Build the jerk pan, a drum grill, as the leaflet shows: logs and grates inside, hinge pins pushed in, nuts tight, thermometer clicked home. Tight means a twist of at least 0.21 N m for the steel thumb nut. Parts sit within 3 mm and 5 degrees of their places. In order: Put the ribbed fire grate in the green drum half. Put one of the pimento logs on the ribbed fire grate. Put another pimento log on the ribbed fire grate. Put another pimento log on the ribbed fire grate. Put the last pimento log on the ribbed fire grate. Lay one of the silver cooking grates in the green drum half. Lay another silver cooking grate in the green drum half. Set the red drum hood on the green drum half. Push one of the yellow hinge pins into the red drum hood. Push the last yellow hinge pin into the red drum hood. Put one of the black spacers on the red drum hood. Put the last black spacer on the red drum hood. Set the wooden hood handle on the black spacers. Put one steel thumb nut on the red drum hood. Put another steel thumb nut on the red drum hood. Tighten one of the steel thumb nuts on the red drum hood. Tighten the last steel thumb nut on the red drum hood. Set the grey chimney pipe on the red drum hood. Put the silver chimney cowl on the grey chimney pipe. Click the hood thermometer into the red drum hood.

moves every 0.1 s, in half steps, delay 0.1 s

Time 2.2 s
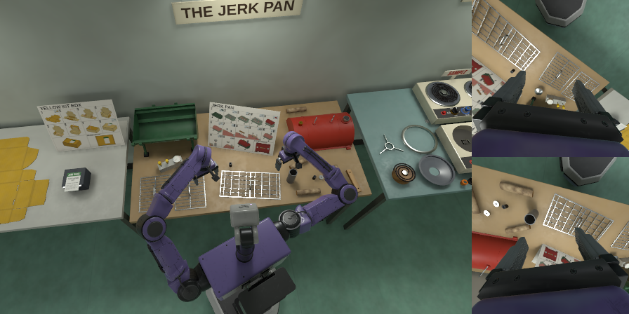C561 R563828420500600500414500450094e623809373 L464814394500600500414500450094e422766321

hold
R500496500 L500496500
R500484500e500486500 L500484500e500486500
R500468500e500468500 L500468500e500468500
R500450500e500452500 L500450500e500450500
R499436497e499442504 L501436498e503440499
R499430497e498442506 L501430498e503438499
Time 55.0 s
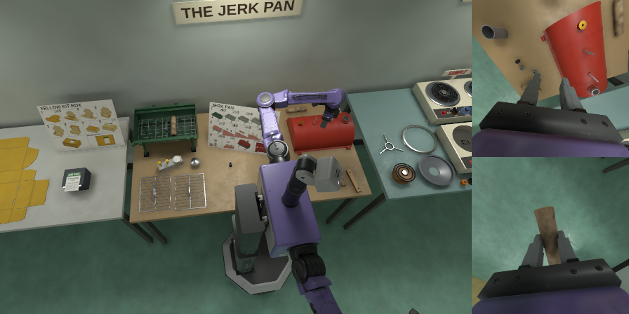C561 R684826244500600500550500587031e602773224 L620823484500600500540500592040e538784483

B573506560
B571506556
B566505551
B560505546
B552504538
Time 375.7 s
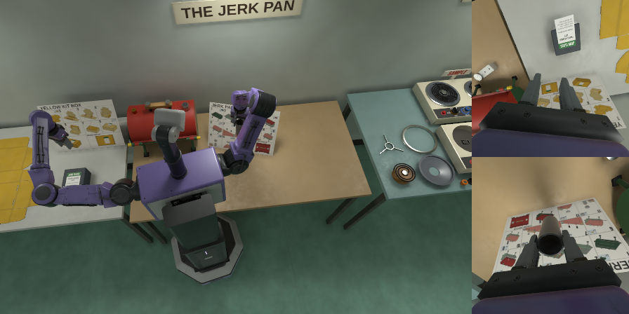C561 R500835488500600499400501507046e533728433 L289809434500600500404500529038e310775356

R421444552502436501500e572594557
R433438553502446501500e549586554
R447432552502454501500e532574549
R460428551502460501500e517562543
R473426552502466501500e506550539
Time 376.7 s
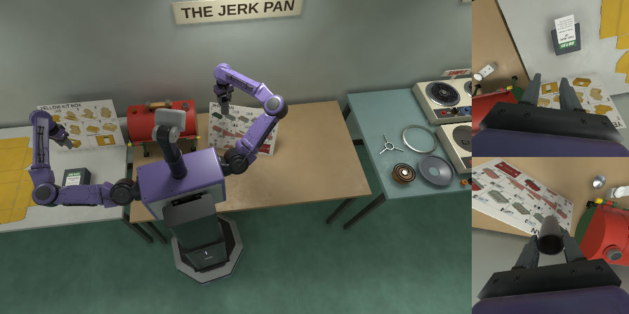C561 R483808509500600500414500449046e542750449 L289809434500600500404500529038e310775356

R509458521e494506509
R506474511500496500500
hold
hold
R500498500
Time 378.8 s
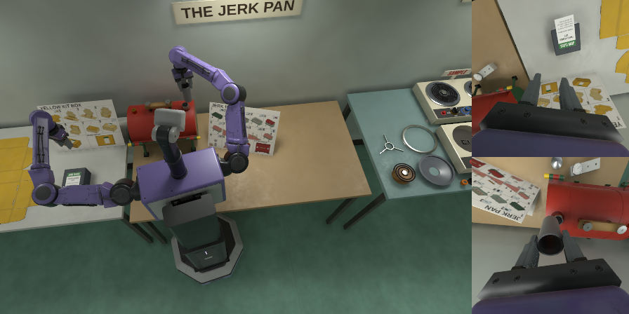C561 R429792513500600500407500463046e493742460 L289809434500600500404500529038e310775356

R480538501501504503500
R496534500
R502522501
R503512499
hold
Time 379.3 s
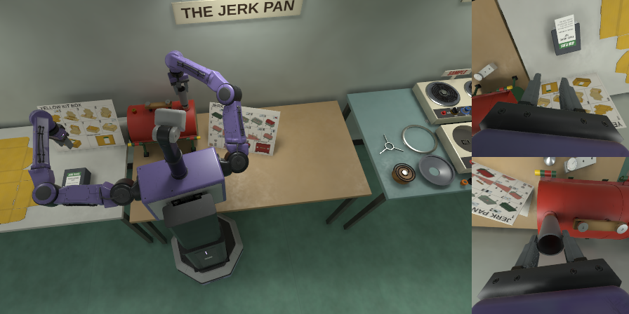C561 R426798513499600500407499464046e492744461 L289809434500600500404500529038e310775356

R500500500
hold
hold
hold
R500510500
R500520500
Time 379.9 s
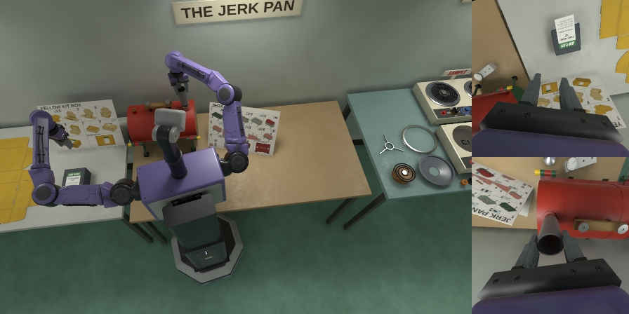C561 R426799514499600500407499464046e492744461 L289809434500600500404500529038e310775356

R500528500501500498500
R500528500
R500526500
R500524500
R500516500
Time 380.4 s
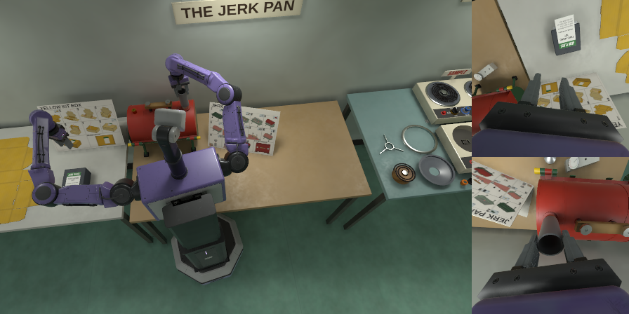C561 R426804514500600501407500464046e492745462 L289809434500600500404500529038e310775356

hold
hold
hold
hold
R500506500
R500512500
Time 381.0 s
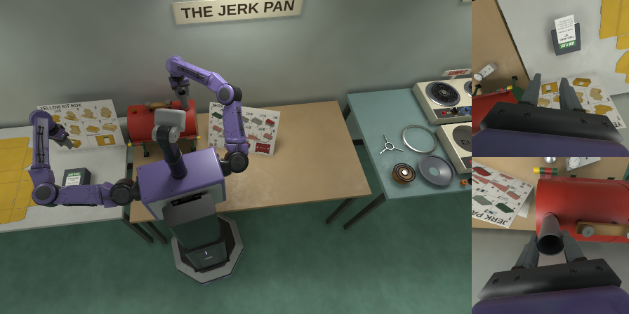C561 R426806514500600501407500464046e492745462 L289809434500600500404500529038e310775356

R502516501e506510507
R502516501
R502512501
R500506500500500500518
hold
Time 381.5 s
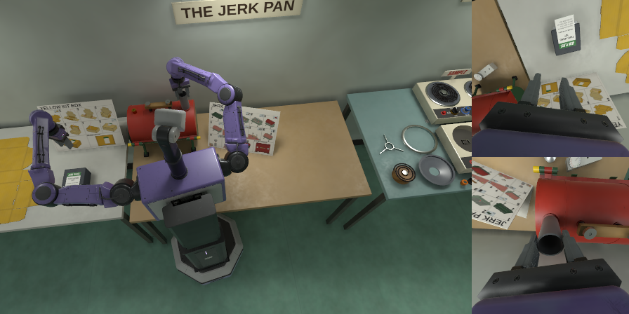C561 R426808514500600501407500464051e493747463 L289809434500600500404500529038e310775356

hold
hold
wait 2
R501482498
R501462498
R502430494500494500500
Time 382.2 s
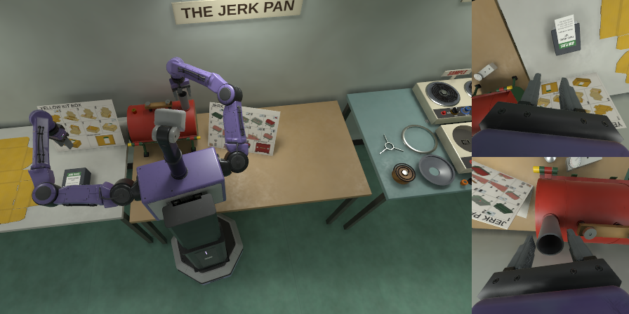C561 R426807514500600501407500464064e493746462 L289809434500600500404500529038e310775356

R503414482500488500512
R511430452500480500500e530464480
R517464421500476500500e556464479
R521516399500472500500e575476485
R524554391498472499500e575488491
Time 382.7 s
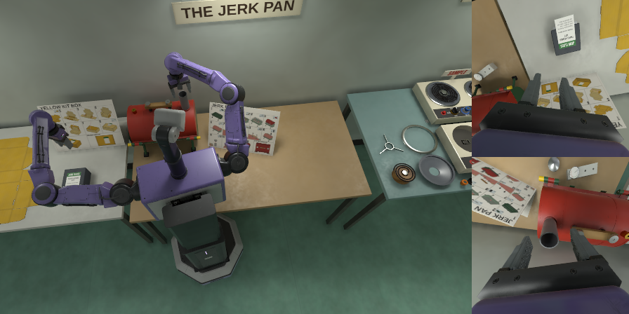C561 R428796504500600501412501453076e499740458 L289809434500600500404500529038e310775356

R523584395498470499500e565502498
R521600401498472499500e554512505
R518610406497472501500e544520509
R519612411497472501500e533526513
R517614414497472501500e524528516
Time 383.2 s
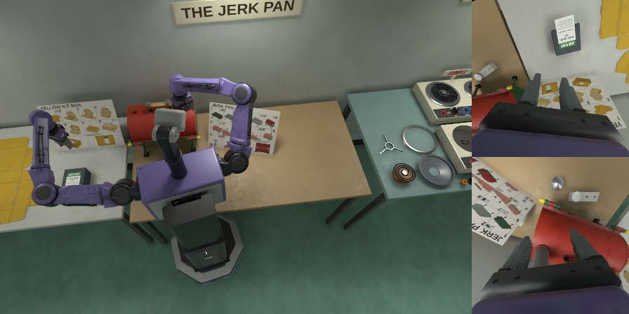C561 R432815484500600501422500437076e510741459 L289809434500600500404500529038e310775356

R518614417500472500500e514532519
R517616421500474500500e506534522
R516618422500474500500e497538525
R516622429498472499500e487542527
R514626434498472499500e479550530
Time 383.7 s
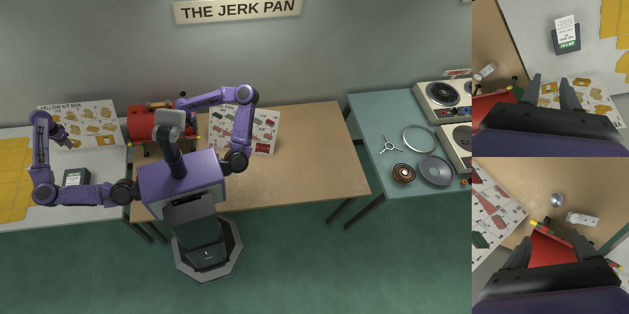C561 R435838468500600501436501424076e511748463 L289809434500600500404500529038e310775356

R512630442500472500500e470556531
R511632451499472502500e466562531
R509634461499472502500e462568530
R507630471499472502500e463572528
R504616480500476500500e462570524
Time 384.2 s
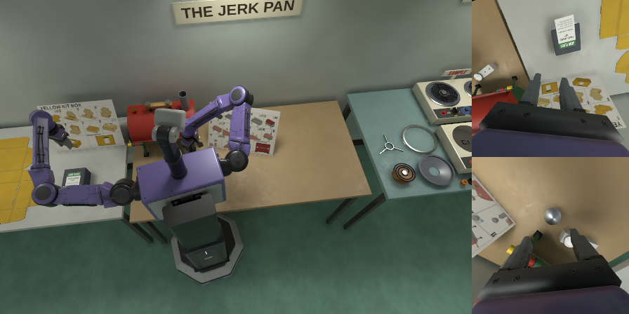C561 R437865459500600500452500412076e504761469 L289809434500600500404500529038e310775356

R503594488500482500500e469560518
R500572494e478548513
R501552498
R500532500
hold
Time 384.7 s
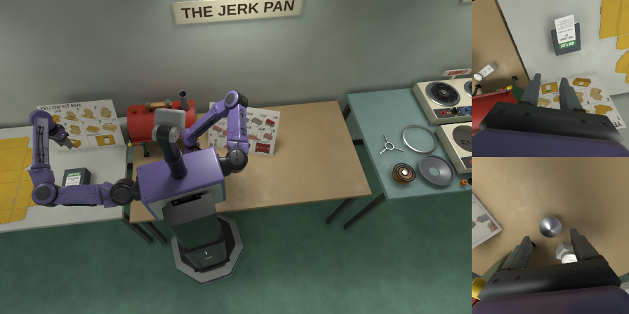C561 R437880457500600500459500409076e499770472 L289809434500600500404500529038e310775356

hold
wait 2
R500512500
R500528500
R500546500
R497558501
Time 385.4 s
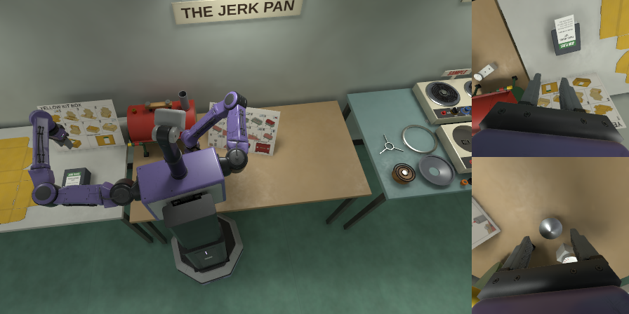C561 R437883457500600500459500409076e497773473 L289809434500600500404500529038e310775356

R499558502e483542504
R500554500e486542503
R500544500
R500534500
hold
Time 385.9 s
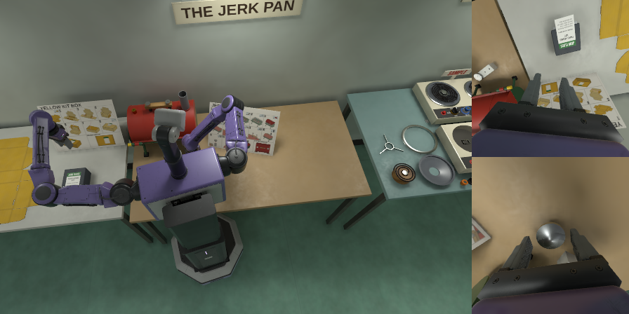C561 R437893458500600500459500409076e494780473 L289809434500600500404500529038e310775356

R500510500
hold
hold
R500500500500500500460
R500500500500500500460
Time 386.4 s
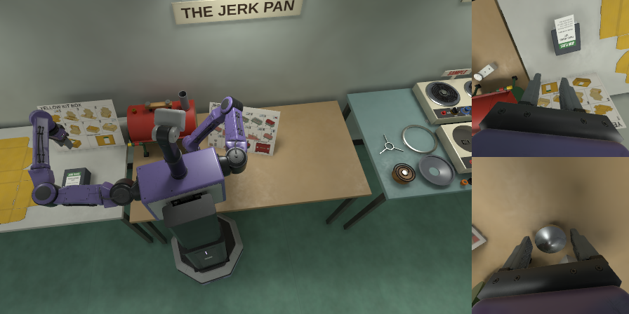C561 R436895458500600500459500409074e494781473 L289809434500600500404500529038e310775356

R500500500500500500460
R500500500500500500490
R500500500500500500490
R500500500500500500490
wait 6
R500482500
R500460500
R500426500e527448498
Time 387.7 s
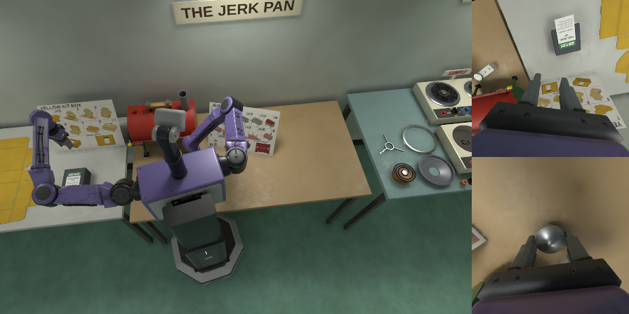C561 R436894458500600500459500409056e494780473 L289809434500600500404500529038e310775356

R500398500500504500500e533434494
R500376500500506500500e541418489
R501364503500508500500e542412482
R500360506500508500500e544412477
R497358512e548416472
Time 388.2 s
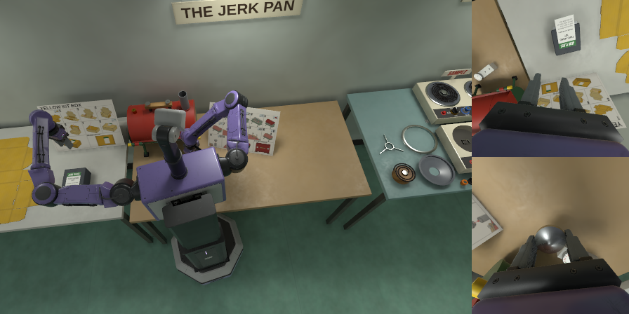C561 R436873458500600500456500410056e502764471 L289809434500600500404500529038e310775356

R495360524500506500500e547424469
R493362538500508500500e542436470
R491366550498508499500e537446472
R489370558498508499500e530454473
R487372564498508499500e521458474
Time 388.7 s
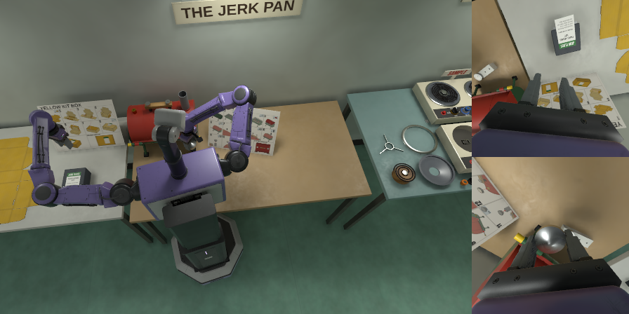C561 R435845464500600500451500413056e511751465 L289809434500600500404500529038e310775356

R486374566500508500500e514462476
R486374568501508498500e505464476
R486376568501508498500e497466480
R485376569500506500500e490468481
R484378571500506500500e483470483
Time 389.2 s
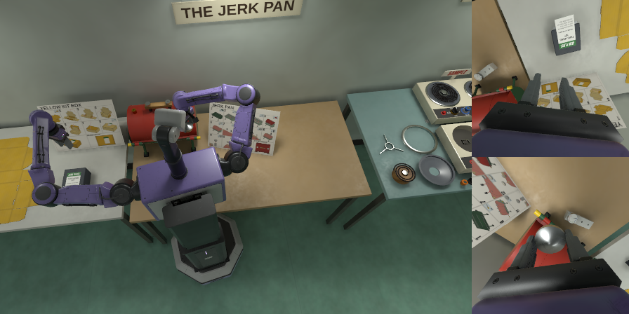C561 R433820478500600500447500415056e512744460 L289809434500600500404500529038e310775356

R485380574500508500500e476472484
R485380574500508500500e465474486
R484382578500508500500e457478489
R482384581502508501500e445482491
R482390588502508501500e433490495
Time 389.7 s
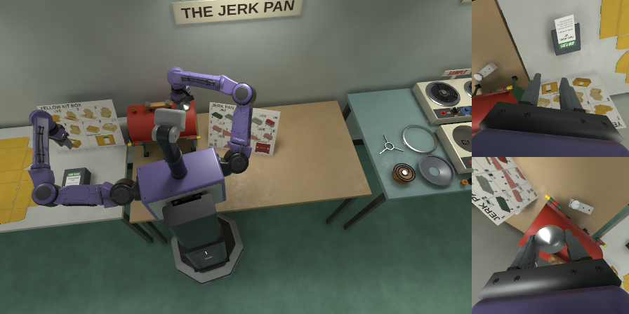C561 R430796492500600499443499418056e505739458 L289809434500600500404500529038e310775356

R482402594502508501500e421498498
R482430594500508500500e413512506
R483464590501508498500e416528511
R488502566503508499500e445528513
R493528538
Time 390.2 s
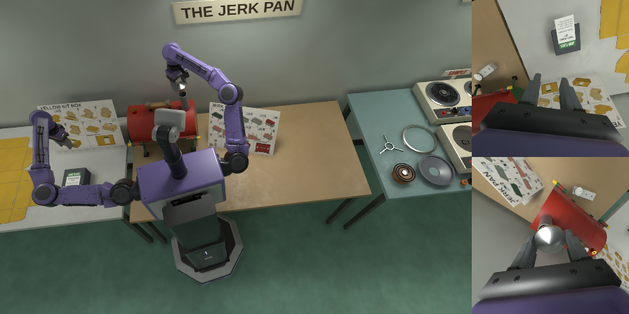C561 R426781510500600499438499421056e489742459 L289809434500600500404500529038e310775356

R498538514
R501536503
R503524499
hold
hold
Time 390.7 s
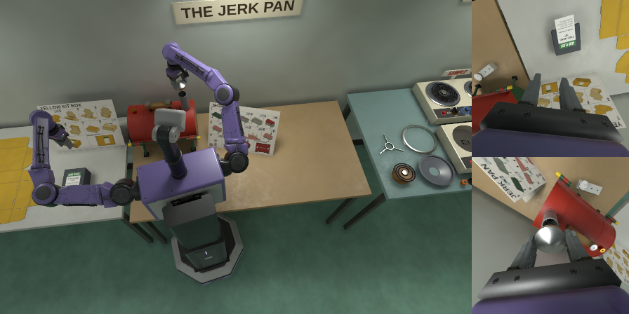C561 R426787513500600500437500422056e490743460 L289809434500600500404500529038e310775356

hold
R500500500
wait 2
R500510500
R500520500
R500528500
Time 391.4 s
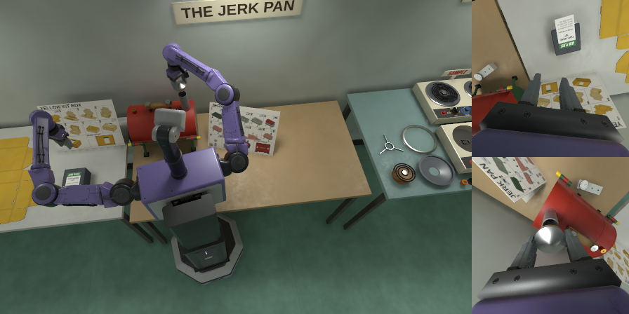C561 R426788514500600500437500422056e490744460 L289809434500600500404500529038e310775356

R502532501
R502532501
R502532501497500501500
R500530500
R500526500
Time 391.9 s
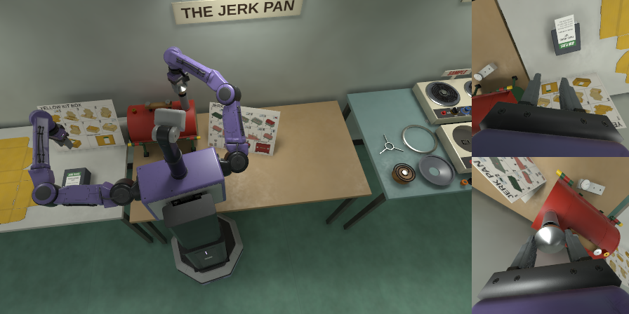C561 R426794514500600500437500422056e492745462 L289809434500600500404500529038e310775356

R500524500
R500520500
hold
R500506500
hold
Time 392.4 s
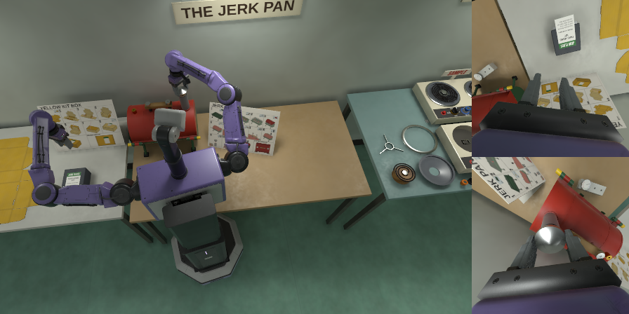C561 R426798514500600499437499422056e492746462 L289809434500600500404500529038e310775356

hold
hold
R500504500
R500506500
R500508500
R501504498500500500518
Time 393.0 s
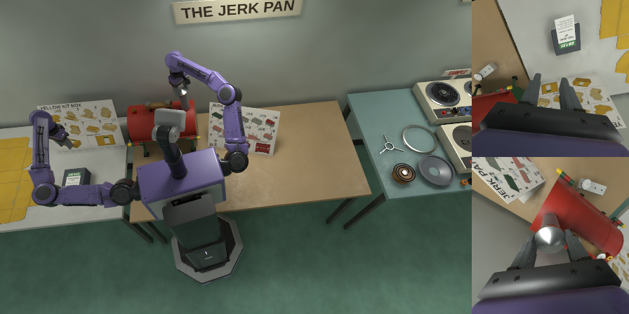C561 R426799514500600499437499422056e492746463 L289809434500600500404500529038e310775356

R501502498
hold
hold
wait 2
R500482500 L516506502500502500500
R502462501e497494497 L536514508500506500530
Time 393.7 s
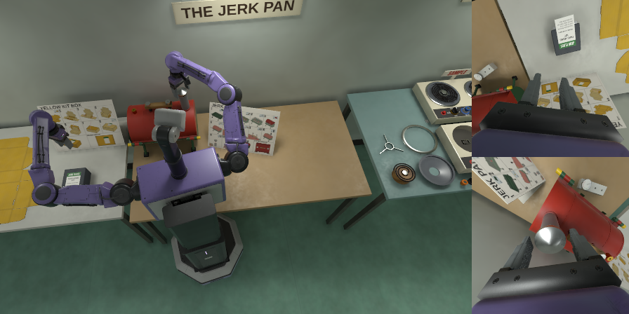C561 R426799514500600499437499422074e492746462 L289809434500600500404500529038e310775356

R506432500e496486490 L568524514500512500500
R519416501e502480486 L593534520500516500500
R549432500e533476487 L613542524500518500500
R582464501e573480491 L625546527500520500500
R612504500e608490494 L631546529500520500500
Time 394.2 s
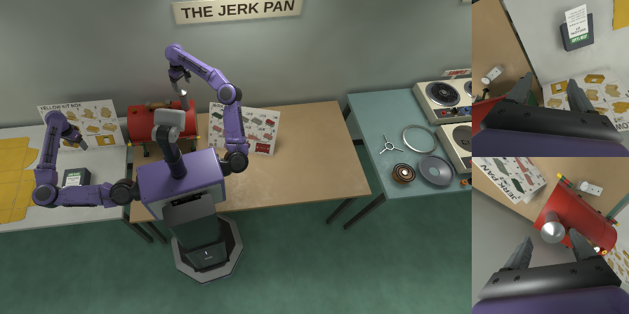C561 R431787514500600500437500422074e496743460 L306816438500600500408500538068e310776356

R628528502500500500500e623500494 L634546530501522498500
R636542501e627512491 L633548530501522498500
R634548500e624520487 L633548530501522498500
R630550498e619530483 L629550528501522498500
R630550498 L631550529501522498500
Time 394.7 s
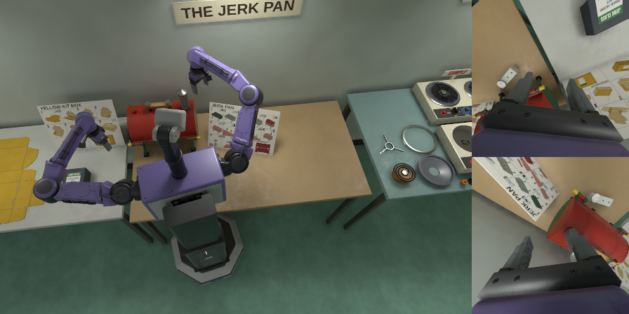C561 R457794514499600500437500422074e521745458 L332825444499600500414500552068e310774363

R632550499 L631550529501522498500
R632550499 L633548530500522500500
R634552500e597550468 L633548530500522500500e517480593
R631550501e592556464 L633548530500522500500
R631552501 L631550529501522498500
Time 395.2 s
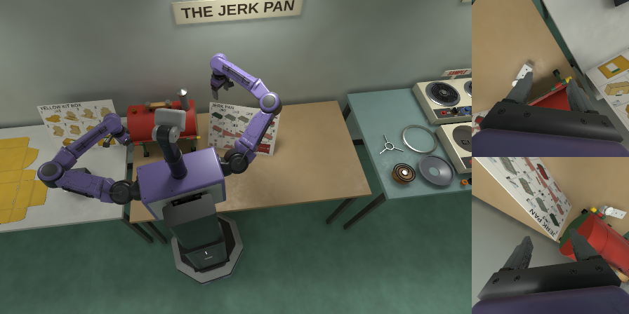C561 R484804513499600500437499422074e541753452 L358835449499600500423500564068e313769380

R629550500 L631550529501520498500
R632550499 L631550529501522498500
R632550499 L631550529501522498500e554502612
R632552499 L630554531501522498500e564514614
R631550501 L626562529501522498500e570526610
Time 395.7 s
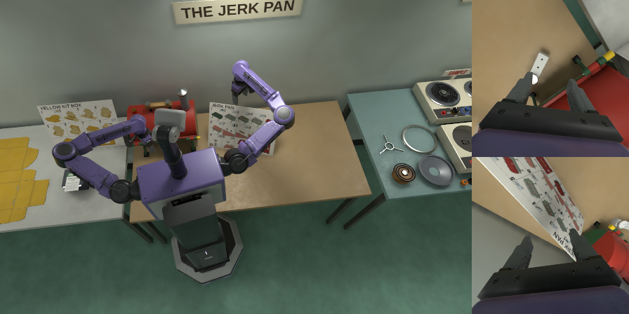C561 R510814513499600500437499422074e556765443 L384845454499600499434500575068e323768402

R626548499501500498500 L620572529503524499500e575536603
R618546500 L611582525503524499500e577544593
R595538499 L597596522503526499500e573558581
R572528499 L577606518501524498500e563568564
R541516499 L551602512501520498500e549566545
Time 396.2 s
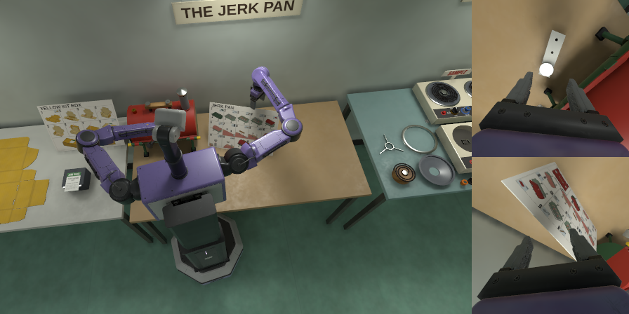C561 R532823513499600500437500422074e563776435 L406862458499600499447500585068e338777420

L527590509501516498500e530558527
L511570504e518542514
L503552503e507532505
L500532500
L499516502
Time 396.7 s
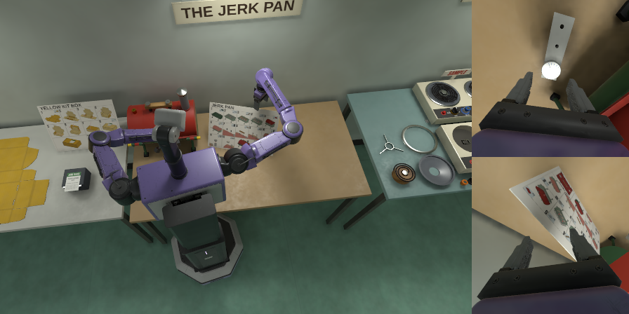C561 R534824513500600500437500422074e564777434 L409876459500600499453501588068e342786424

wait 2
L500500500
hold
L500510500
L497528501
L497550501502500501500
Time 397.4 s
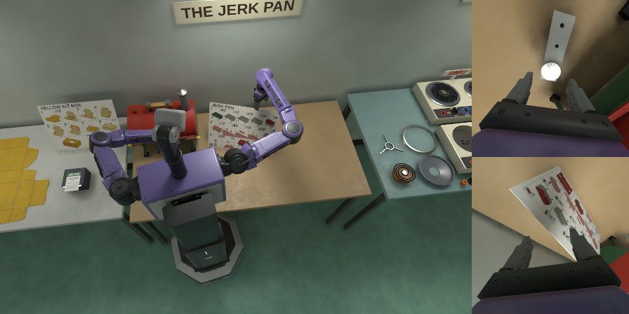C561 R534824513500600500437500422074e564777434 L409878460500600500453500588068e342787424

L497564501e511538504
L498564499e510542502
L498554499
L500538500
hold
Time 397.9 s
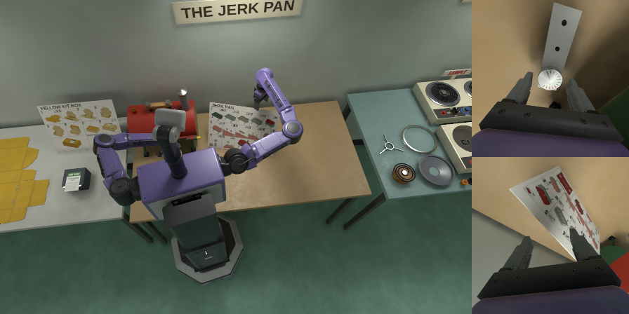C561 R534824513500600500437500422074e564777434 L409889460500600500453500588068e344794425

hold
hold
hold
L500500500500500500460
L500500500500500500460
